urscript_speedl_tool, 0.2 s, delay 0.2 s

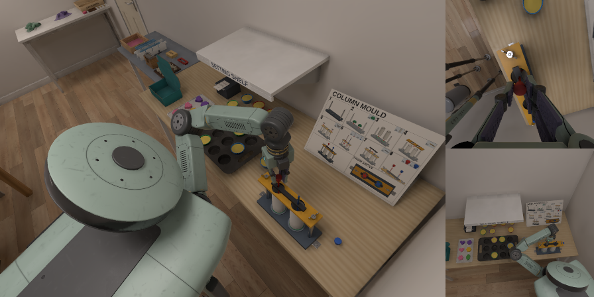R 64 712 488, 0 100 0, 96 0 27, 21. Base. Camera 1764, -13 73 67, 98 18 0

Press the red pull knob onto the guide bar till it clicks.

speedl(in_tool([0.000, 0.000, -0.002, 0.00, 0.00, 0.00]), a=5)
rq_move(165)
set_base([0.000, 0.000, 0.00])
